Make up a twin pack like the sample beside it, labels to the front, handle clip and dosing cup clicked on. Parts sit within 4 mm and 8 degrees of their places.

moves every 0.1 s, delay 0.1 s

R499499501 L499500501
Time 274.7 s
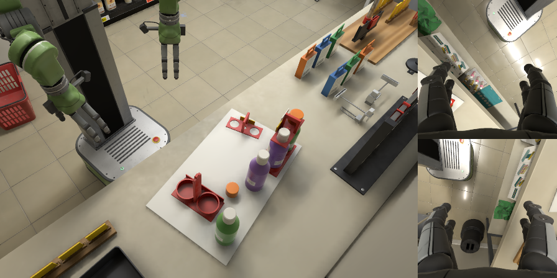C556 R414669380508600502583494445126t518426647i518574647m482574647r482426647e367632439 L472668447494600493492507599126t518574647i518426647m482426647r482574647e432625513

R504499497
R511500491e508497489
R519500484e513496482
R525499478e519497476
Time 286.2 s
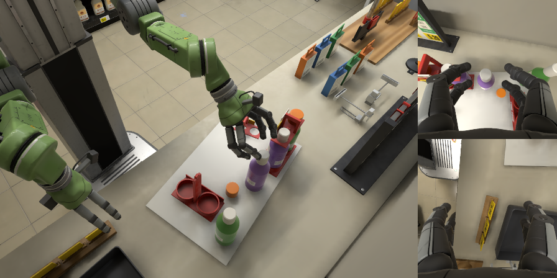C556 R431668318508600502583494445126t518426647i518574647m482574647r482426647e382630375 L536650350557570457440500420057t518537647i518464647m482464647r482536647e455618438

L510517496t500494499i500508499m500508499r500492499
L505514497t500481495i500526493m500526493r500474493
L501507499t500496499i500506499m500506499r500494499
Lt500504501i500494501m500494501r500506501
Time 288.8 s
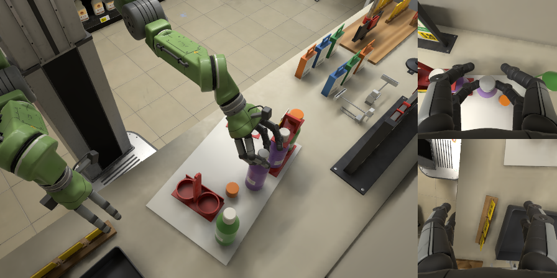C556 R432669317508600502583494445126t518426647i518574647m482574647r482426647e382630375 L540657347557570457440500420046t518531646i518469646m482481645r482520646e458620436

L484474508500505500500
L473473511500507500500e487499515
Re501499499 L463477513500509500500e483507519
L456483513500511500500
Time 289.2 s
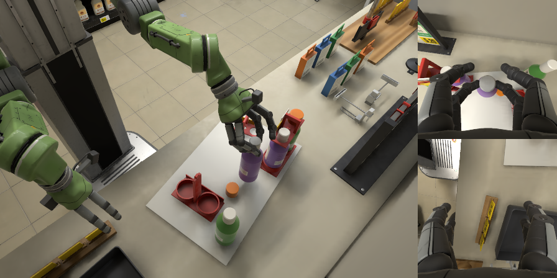C556 R432669317508600502583494445126t518426647i518574647m482574647r482426647e382630375 L532647351554570452434500425046t518531646i518469646m482481645r482520646e454619440

L453489510500512501500
L452494506500512501500
L451499500500512500500
L452502495500512500500
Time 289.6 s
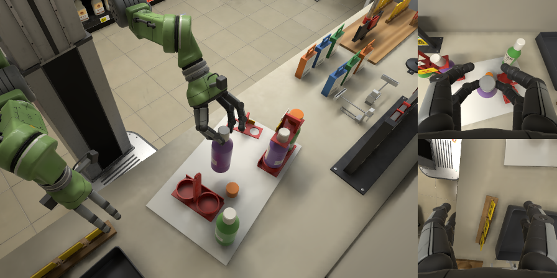C556 R432668318508600502583494445126t518426647i518574647m482574647r482426647e382629375 L512643354545570444422500438046t518531646i518469646m482481645r482521646e445621451

L456505487500511501500
L461506480500510501500
L471507476500509501500
L481507476500507500500
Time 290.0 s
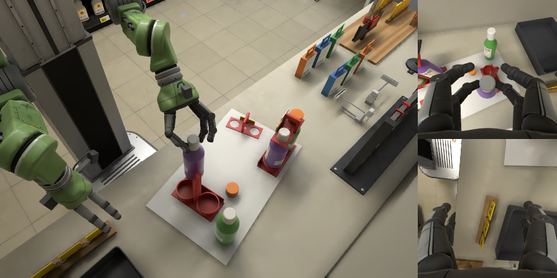C556 R432668318508600502583494445126t518426647i518574647m482574647r482426647e382629375 L493646347535570438413500451046t518531646i518469646m482481645r482521646e441622455

L488505482500505500500
L492502489
L496501495
L498500500
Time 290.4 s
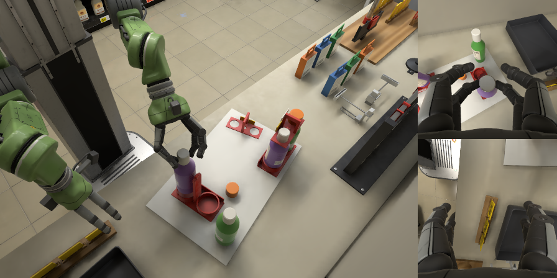C556 R432669317508600502583494445126t518426647i518574647m482574647r482426647e382629375 L489648340531570436410500456046t518531646i518469646m482481645r482521646e442622450

hold
hold
hold
hold
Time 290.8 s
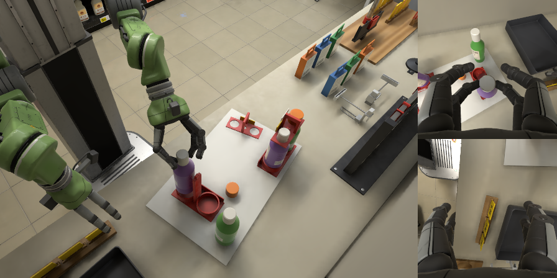C556 R432668318508600502583494445126t518426647i518574647m482574647r482426647e382629375 L489648340531570436410500456046t518531646i518469646m482481645r482521646e442622450

hold
L500499502
hold
hold
Le503515494
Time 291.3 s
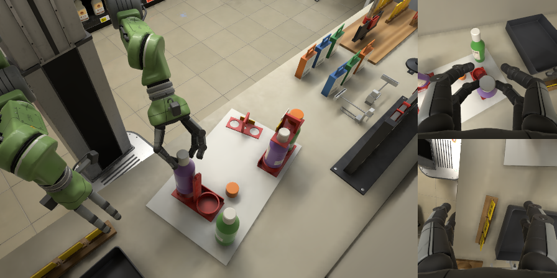C556 R432669317508600502583494445126t518426647i518574647m482574647r482426647e382629375 L489649340531570436410500456046t518531646i518469646m482481645r482521646e442623450

hold
L500499500
L500501500
L501502500
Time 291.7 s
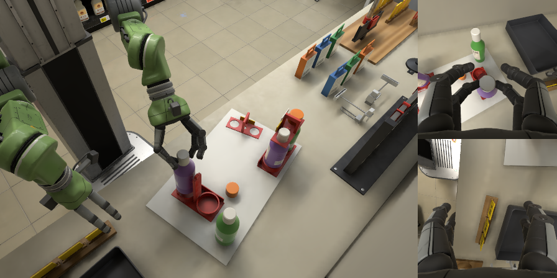C556 R432669317508600502583494445126t518426647i518574647m482574647r482426647e382629375 L489649339531570436410500456046t518531646i518469646m482481645r482521646e442625449

L501503500
L501504500
L501505500500499500500
L500505501
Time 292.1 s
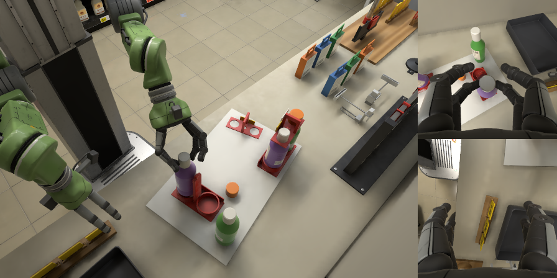C556 R432668317508600502583494445126t518426647i518574647m482574647r482426647e382629375 L490651339531570436410500456046t518531646i518469646m482481645r482521646e442625449

L499507502
L499509502
L500510501
L500509501
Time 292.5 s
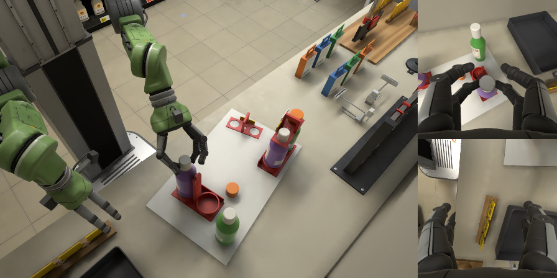C556 R432669317508600502583494445126t518426647i518574647m482574647r482426647e382629375 L490654339532570436411500455046t518531646i518469646m482481645r482521646e442626449

L499506501
L499503501
hold
hold
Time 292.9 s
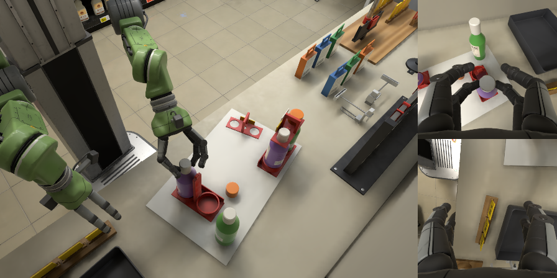C556 R432669317508600502583494445126t518426647i518574647m482574647r482426647e382629375 L490657339532570436411500455046t518531646i518469646m482481645r482521646e442627450

Lm500511496r500488496
Lm500501500r500499500
L500499501t500501500i500499500m500499500r500501500
L500497501t500502500i500498500m500499500r500501500
L500490500500498500500t500503500i500497500m500498500r500502500
L502482497500495500500t500504500i500496500m500498500r500502500
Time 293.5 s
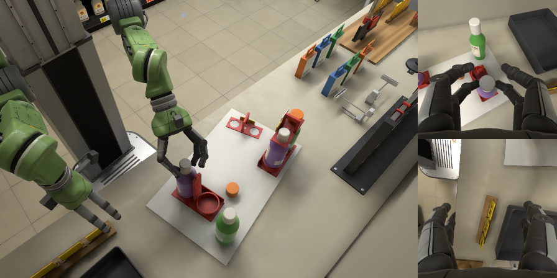C556 R432669317508600502583494445126t518426647i518574647m482574647r482426647e382629375 L490657339532570436411500455048t518532646i518468646m482479646r482523646e442627449

L510476485499492500500i500497500m500497500r500503500
L519475473499489499500t500501500i500499500m500497500r500503500
L528480464499486499500t500499500i500501500m500491500r500509500
L533486460499485499500m500491500
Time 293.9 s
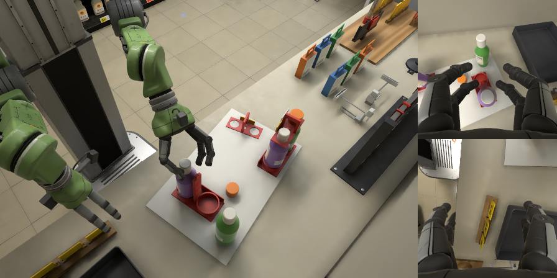C556 R431668318508600502583494445126t518426647i518574647m482574647r482426647e382629375 L495648332539569440416500445054t518535646i518465646m482476646r482525646e445623440

L533494461499485499500m500492501
L531500465499487499500
L523505475499492499500
L515507485499496499500
